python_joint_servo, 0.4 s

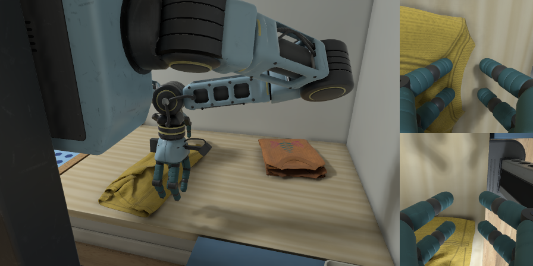R joints 68 50 -108 142 -122 81 98, 216 -131 81, -9 0 -100, -100 2 9, 25, tips 19 -21 131, 19 21 131, -19 21 131, -19 -21 131. L joints 70 -3 -104 44 -124 51 65, 629 -7 27, 49 -1 -87, 87 -2 49, 27, tips 19 21 131, 19 -22 131, -19 -21 131, -19 21 131. Torso joints 756. Base. Camera -328 -364 465, 89 27 -38, 28 -96 -2
right.servo_j([1.191, 0.874, -1.885, 2.487, -2.122, 1.409, 1.709])
right.gripper.move(0.025)
right.move_thumb(0.019, -0.021, 0.131)
right.move_index(0.019, 0.021, 0.131)
right.move_middle(-0.019, 0.021, 0.131)
right.move_ring(-0.019, -0.021, 0.131)
left.servo_j([1.215, -0.059, -1.816, 0.760, -2.170, 0.883, 1.131])
left.gripper.move(0.027)
left.move_thumb(0.019, 0.021, 0.131)
left.move_index(0.019, -0.022, 0.131)
left.move_middle(-0.019, -0.021, 0.131)
left.move_ring(-0.019, 0.021, 0.131)
torso.move(0.756)
base.move(0.000, 0.000, 0.000)

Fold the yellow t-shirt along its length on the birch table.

right.servo_j([1.203, 0.869, -1.893, 2.489, -2.129, 1.406, 1.634])
right.gripper.move(0.024)
right.move_thumb(0.019, -0.021, 0.132)
right.move_index(0.019, 0.020, 0.131)
right.move_middle(-0.019, 0.020, 0.131)
right.move_ring(-0.019, -0.020, 0.131)
left.servo_j([1.280, 0.021, -1.799, 0.929, -2.150, 0.956, 1.143])
left.gripper.move(0.025)
left.move_thumb(0.019, 0.020, 0.131)
left.move_index(0.019, -0.021, 0.132)
left.move_middle(-0.019, -0.020, 0.131)
left.move_ring(-0.019, 0.020, 0.131)
